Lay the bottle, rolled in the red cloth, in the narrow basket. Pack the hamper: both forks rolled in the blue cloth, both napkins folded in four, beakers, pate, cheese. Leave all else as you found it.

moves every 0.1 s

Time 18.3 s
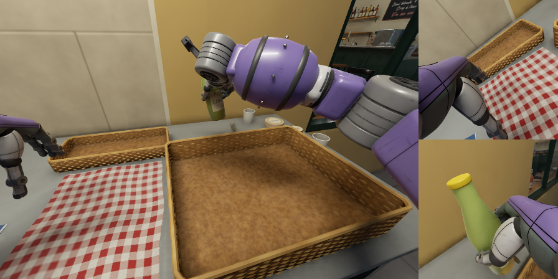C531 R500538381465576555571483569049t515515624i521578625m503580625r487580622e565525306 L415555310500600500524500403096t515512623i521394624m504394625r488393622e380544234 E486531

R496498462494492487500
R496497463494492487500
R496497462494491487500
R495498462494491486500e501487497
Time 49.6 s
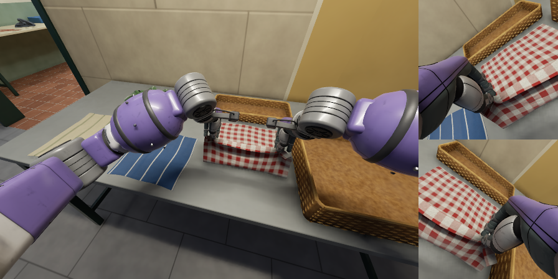C543 R551589335501600500525500597000t517545622i522556626m506551625r487548622e603534260 L502589348500600500475500403000t516450621i523442626m506445625r488449622e428567300 E514543

R505506520 L505506519
R505507518 L505507517
R504508516 L504508516
R504509514 L504509515
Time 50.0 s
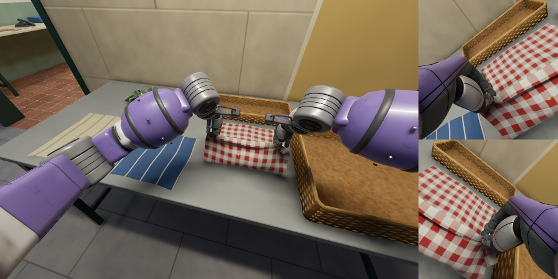C543 R553592342501600500525500597000t517545622i522556626m506551625r487548622e600536263 L503592354500600500475500403000t516450621i523442626m506445625r488449622e431567301 E514543

R503509513e495501505 L503509513
R503509512 L503509512
R503507511 L502508510
R502507509 L503506509
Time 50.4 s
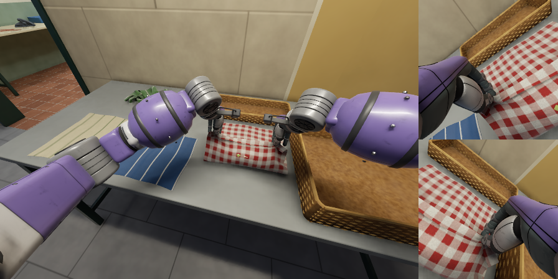C543 R555596347501600500525500597000t517545622i522556626m506551625r487548622e598538266 L505596360500600500475500403000t516450621i523442626m506445625r488449622e434568302 E514543

R502506509 L502505509
R503505509 L502506509
R503505509 L502506509
R502506509 L503506509
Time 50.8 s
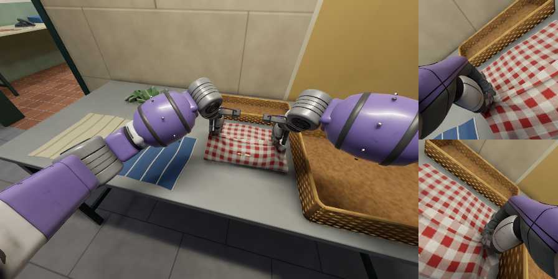C543 R556598351501600500525500597000t517545622i522556626m506551625r487548622e596539267 L506598364500600500475500403000t516450621i523442626m506445625r488449622e436568302 E514543

R502506509 L502506509
R502506507 L501506508
R502506507 L502505507
R502506507 L502506506
